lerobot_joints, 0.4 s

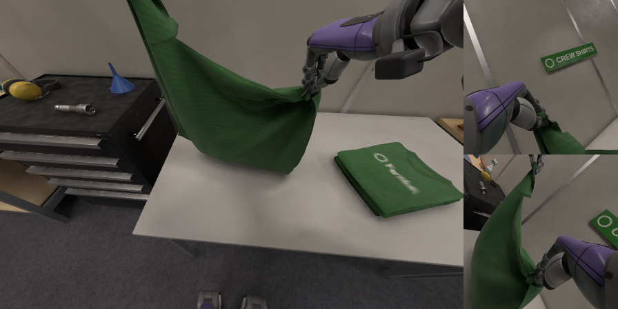R joints 97 53 -47 133 60 -85 33, 465 -126 1213, 39 -4 -92, 78 55 30, 0, tips 14 37 124, 21 50 125, 3 49 125, -12 47 122. L joints 113 66 -54 100 87 -53 23, 562 235 1370, 50 -41 -76, -77 21 -61, 0, tips 13 -43 124, 23 -50 126, 7 -53 127, -13 -47 121. Torso joints 478. Base. Head 5 50. Camera 139 7 1364, 64 6 -77, 9 -100 0
{"right_j1.pos": 96.7, "right_j2.pos": 53.2, "right_j3.pos": -47.2, "right_j4.pos": 133.2, "right_j5.pos": 60.3, "right_j6.pos": -84.5, "right_j7.pos": 33.3, "right_grip.pos": 0, "right_thumb_x.pos": 14.1, "right_thumb_y.pos": 37.4, "right_thumb_z.pos": 124.4, "right_index_x.pos": 21.1, "right_index_y.pos": 49.7, "right_index_z.pos": 125.4, "right_middle_x.pos": 2.9, "right_middle_y.pos": 48.7, "right_middle_z.pos": 124.7, "right_ring_x.pos": -12.5, "right_ring_y.pos": 46.9, "right_ring_z.pos": 121.6, "left_j1.pos": 113.4, "left_j2.pos": 65.7, "left_j3.pos": -54.4, "left_j4.pos": 100.2, "left_j5.pos": 87.0, "left_j6.pos": -52.6, "left_j7.pos": 23.1, "left_grip.pos": 0, "left_thumb_x.pos": 13.3, "left_thumb_y.pos": -42.6, "left_thumb_z.pos": 124.5, "left_index_x.pos": 22.6, "left_index_y.pos": -49.7, "left_index_z.pos": 125.5, "left_middle_x.pos": 7.5, "left_middle_y.pos": -52.7, "left_middle_z.pos": 127.0, "left_ring_x.pos": -12.9, "left_ring_y.pos": -46.9, "left_ring_z.pos": 121.4, "t1.pos": 477.9, "forward.pos": 0.0, "left.pos": 0.0, "turn_left.pos": 0.0, "pan.pos": 5.0, "tilt.pos": 50.0}

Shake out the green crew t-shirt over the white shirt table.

{"right_j1.pos": 100.3, "right_j2.pos": 62.4, "right_j3.pos": -40.3, "right_j4.pos": 126.9, "right_j5.pos": 73.8, "right_j6.pos": -79.2, "right_j7.pos": 17.6, "right_grip.pos": 0, "right_thumb_x.pos": 19.6, "right_thumb_y.pos": 72.0, "right_thumb_z.pos": 107.1, "right_index_x.pos": 18.7, "right_index_y.pos": 28.4, "right_index_z.pos": 115.6, "right_middle_x.pos": 4.7, "right_middle_y.pos": 40.2, "right_middle_z.pos": 119.8, "right_ring_x.pos": -12.3, "right_ring_y.pos": 46.4, "right_ring_z.pos": 121.3, "left_j1.pos": 120.3, "left_j2.pos": 63.5, "left_j3.pos": -53.5, "left_j4.pos": 101.1, "left_j5.pos": 84.7, "left_j6.pos": -59.0, "left_j7.pos": 30.8, "left_grip.pos": 0, "left_thumb_x.pos": 19.3, "left_thumb_y.pos": -76.6, "left_thumb_z.pos": 105.8, "left_index_x.pos": 18.0, "left_index_y.pos": -28.4, "left_index_z.pos": 115.0, "left_middle_x.pos": 4.5, "left_middle_y.pos": -39.8, "left_middle_z.pos": 119.3, "left_ring_x.pos": -12.9, "left_ring_y.pos": -46.8, "left_ring_z.pos": 121.4, "t1.pos": 478.7, "forward.pos": -0.1, "left.pos": 0.1, "turn_left.pos": 0.0, "pan.pos": 5.0, "tilt.pos": 50.0}
